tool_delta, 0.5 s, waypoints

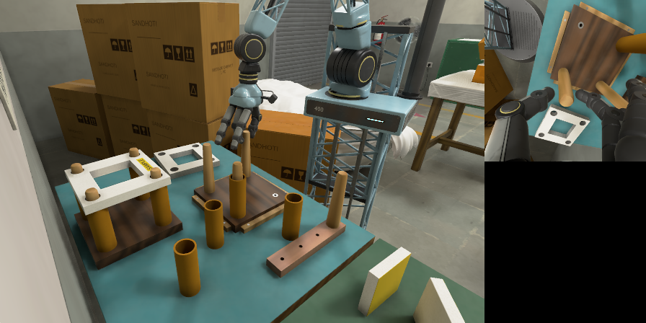R 14 376 902, -3 100 -5, -56 -5 -82, 38, tips 0 -32 175, 30 113 166, 0 30 178, -30 115 165. Base. Camera 1453, 0 47 88, 100 0 0

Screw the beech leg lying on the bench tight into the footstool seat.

R499500500499505400499t500500501i500511491m500500501r500509492 B500500500
